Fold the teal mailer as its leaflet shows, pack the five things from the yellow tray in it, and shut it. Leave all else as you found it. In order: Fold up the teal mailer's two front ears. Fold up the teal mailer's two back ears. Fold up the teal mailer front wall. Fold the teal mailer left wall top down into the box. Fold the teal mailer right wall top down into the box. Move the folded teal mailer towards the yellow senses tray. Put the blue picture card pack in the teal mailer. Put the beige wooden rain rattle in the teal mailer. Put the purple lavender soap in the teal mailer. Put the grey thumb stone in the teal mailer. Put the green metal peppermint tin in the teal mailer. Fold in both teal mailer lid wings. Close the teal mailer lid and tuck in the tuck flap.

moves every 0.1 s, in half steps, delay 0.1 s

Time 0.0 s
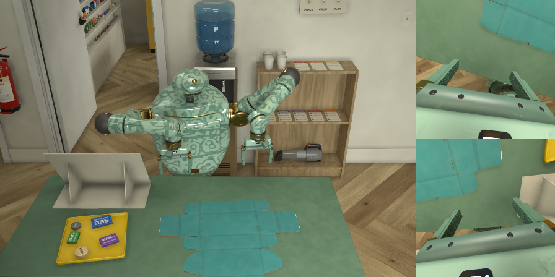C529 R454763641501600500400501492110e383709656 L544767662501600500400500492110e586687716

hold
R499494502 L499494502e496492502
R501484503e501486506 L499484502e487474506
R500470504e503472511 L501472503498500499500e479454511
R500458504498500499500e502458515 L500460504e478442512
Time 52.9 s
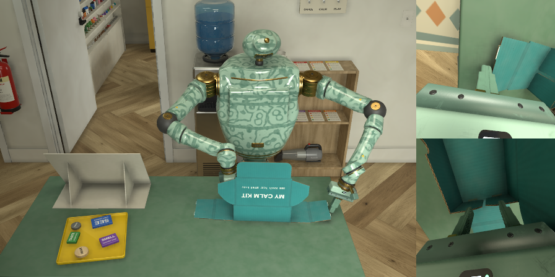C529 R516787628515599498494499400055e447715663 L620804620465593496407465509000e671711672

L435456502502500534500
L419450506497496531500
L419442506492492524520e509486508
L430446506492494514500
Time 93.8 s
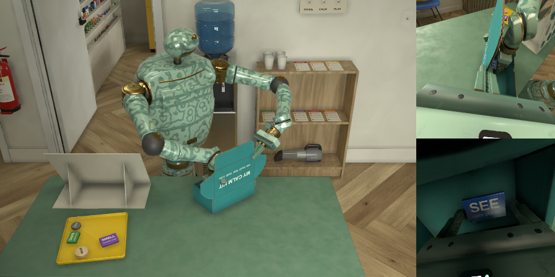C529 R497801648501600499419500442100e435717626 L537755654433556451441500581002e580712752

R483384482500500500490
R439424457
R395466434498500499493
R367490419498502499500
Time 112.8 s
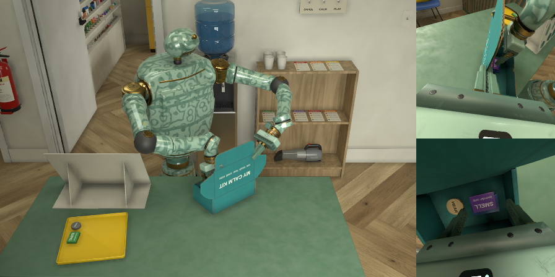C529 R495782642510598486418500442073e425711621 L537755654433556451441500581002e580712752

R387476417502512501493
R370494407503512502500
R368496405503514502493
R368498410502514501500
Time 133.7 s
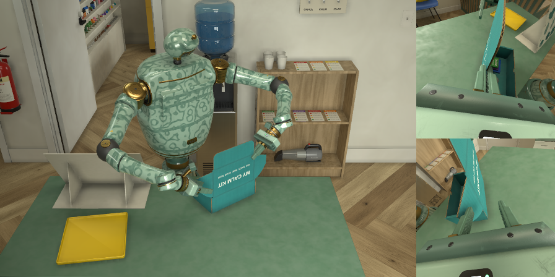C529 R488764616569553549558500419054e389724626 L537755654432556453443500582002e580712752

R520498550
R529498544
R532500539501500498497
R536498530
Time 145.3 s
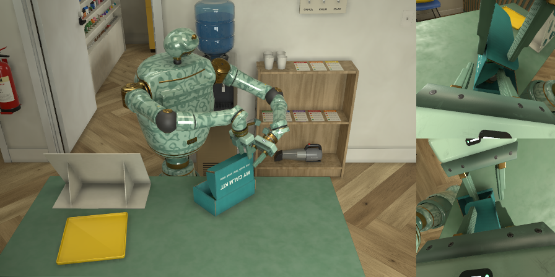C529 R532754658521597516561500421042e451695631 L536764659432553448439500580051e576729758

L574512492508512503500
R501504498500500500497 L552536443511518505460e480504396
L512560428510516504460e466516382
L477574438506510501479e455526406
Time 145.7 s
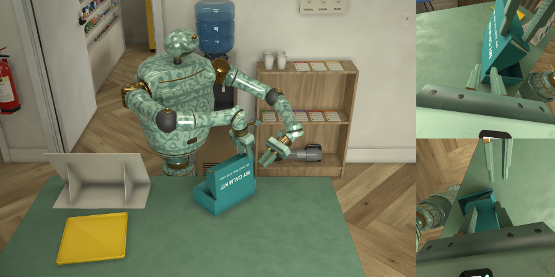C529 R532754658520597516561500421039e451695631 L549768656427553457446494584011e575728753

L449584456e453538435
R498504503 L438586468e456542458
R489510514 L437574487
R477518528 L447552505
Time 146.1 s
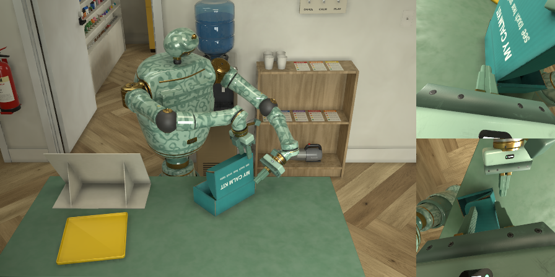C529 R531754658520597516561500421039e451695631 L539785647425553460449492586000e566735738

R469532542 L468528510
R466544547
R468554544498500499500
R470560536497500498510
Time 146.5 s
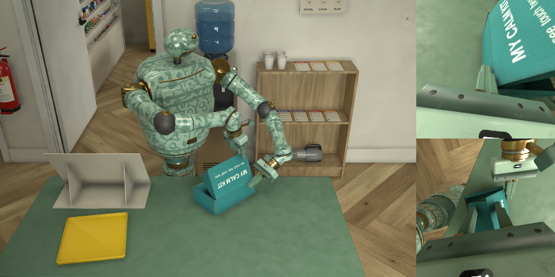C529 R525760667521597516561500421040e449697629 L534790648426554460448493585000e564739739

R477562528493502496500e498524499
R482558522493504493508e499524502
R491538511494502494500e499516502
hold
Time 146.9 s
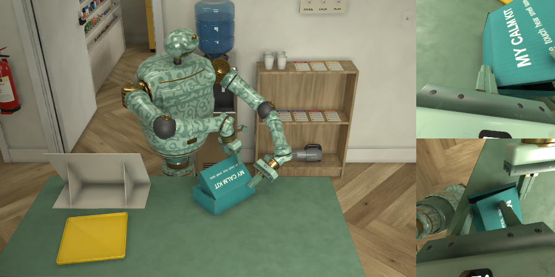C529 R521771672525596511560494420059e448701629 L534790648426554460448493585000e564739739

hold
R501504498499500502497
R501504498499500502496
R501504498500500500490
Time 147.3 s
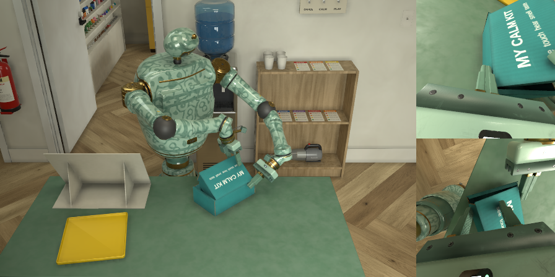C529 R520772672525596510560493420055e448702629 L534790648426554460449493585000e564739739

hold
R500502500502500501509
hold
R501502498
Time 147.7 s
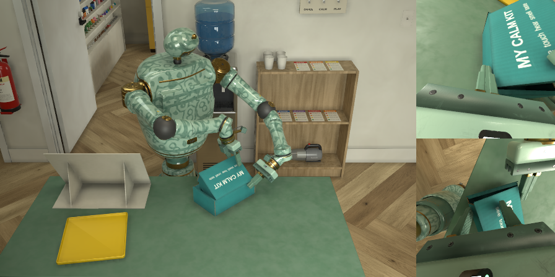C529 R520772673525596511560494420058e448702629 L534790648426554460449493585000e564739739

hold
R500502496498500499491
R497504493498496499500
R494504491498494499500
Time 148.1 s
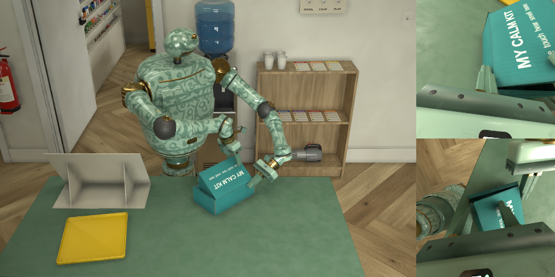C529 R520772672525596511560493420050e448702629 L534790648426554460449493585000e564739739

R494504491500494500500
hold
hold
R500504496
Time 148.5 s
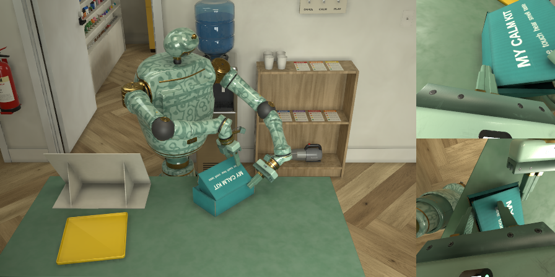C529 R519772672525596512563494422050e446703628 L534790648426554460448493585000e564739739

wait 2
R494512501486504492500
R490520505476506482490
R490524508478506482500
R492526509486504489500
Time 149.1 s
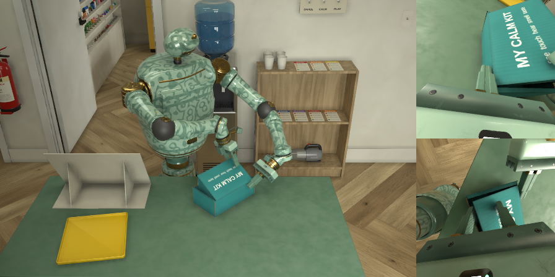C529 R518774673533595501560480422045e446703628 L534790648426554460448493585000e564739739

R492536516493504496500
R490544524498502499540
R490544524502502501540
R492536514502500501540
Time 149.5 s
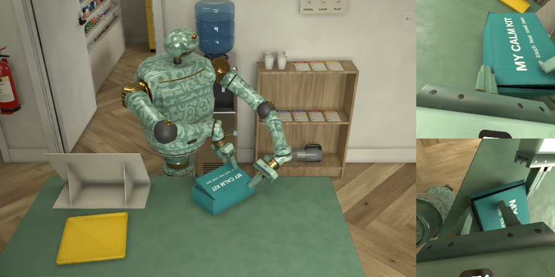C529 R516781676536593496558474422072e448707630 L534790648426554460449492585000e564739739

R494530506502500501516
R495528504
R499524502
R499518502
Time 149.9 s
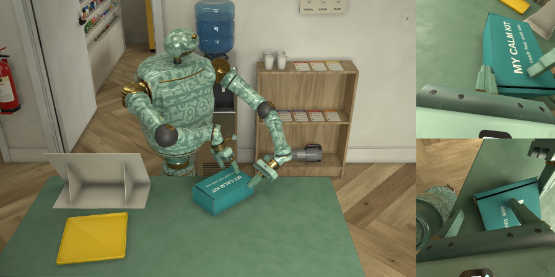C529 R516787678536593496557474422100e448712631 L534790648426554460449493585000e564739739

R500512500
R500510500
hold
hold
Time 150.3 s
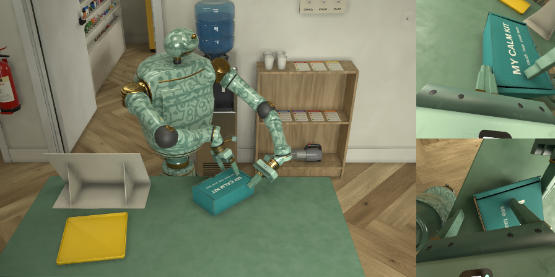C529 R516789677537593495557473422100e448714632 L534790648426554460449493585000e563739739

hold
R500462500 L527482491500496500500
R496418495 L554460489500492500500
R483400478503500502500 L567440509500492500500
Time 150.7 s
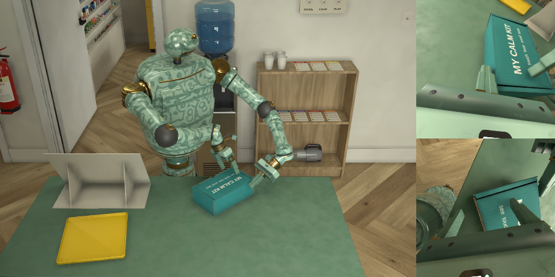C529 R516784677536593496557474422100e448712631 L537788647427554459447493584000e564739739

R464416456505500503491 L560436535
R445438433507498504500 L558430551
R436458417506498506488 L550430555499500502539e541460559
R430470412504498505500 L526436568
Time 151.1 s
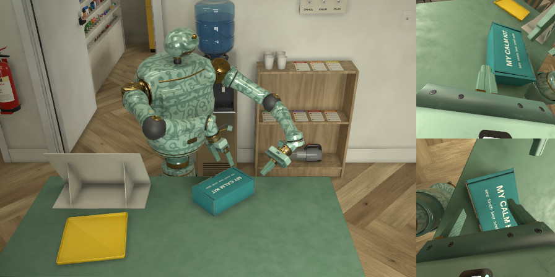C529 R507769667535594499558478422086e438699624 L550774654428554456444493583000e571732746

R430472412504498505494 L498442582500502500540
R429470413506498506500 L480446589500502500540
R434472416 L475452586502502501540
R459482446503500502500 L481470557
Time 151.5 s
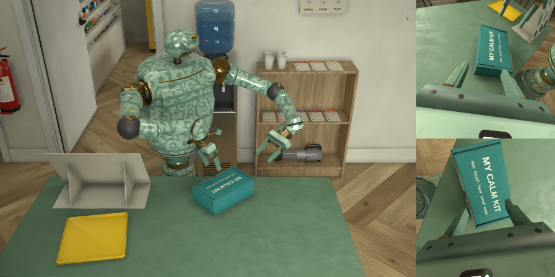C529 R493763649532595503560482422080e415695618 L550763671428554456444493583080e578725764

R483492478
L499500502499500502500
hold
hold
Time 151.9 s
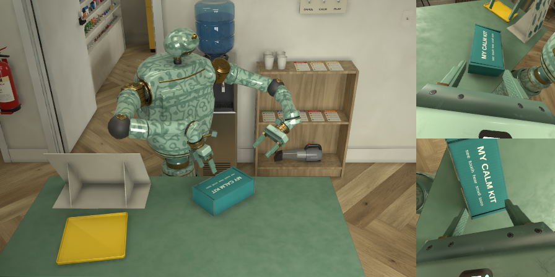C529 R490761644531595504560483422080e406694618 L549760675428554457444492583080e579723771

L497498501
hold
R498500499
R498500499 L499498502
hold
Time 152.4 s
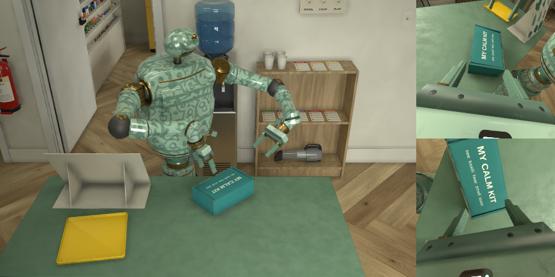C529 R490761644531595503560483422080e406694618 L548760675428554457445492583080e579723771

hold
hold
hold
hold
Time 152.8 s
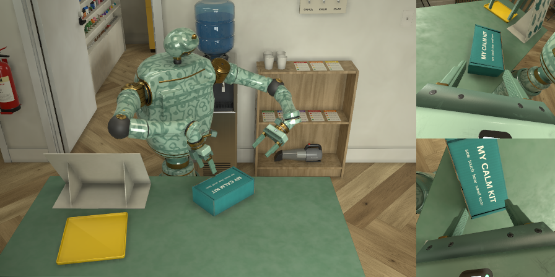C529 R490761644531595504560483422080e406694618 L548760676428554457445493583080e579723771

hold
hold
hold
hold
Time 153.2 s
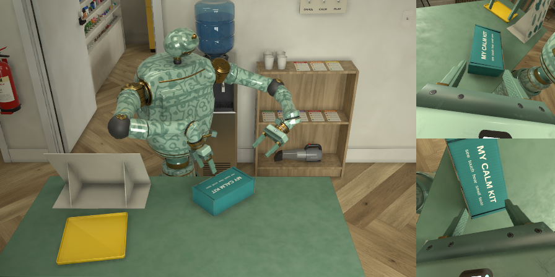C529 R490761644531595504560483422080e406694618 L548760676428554457445493583080e579723771

done
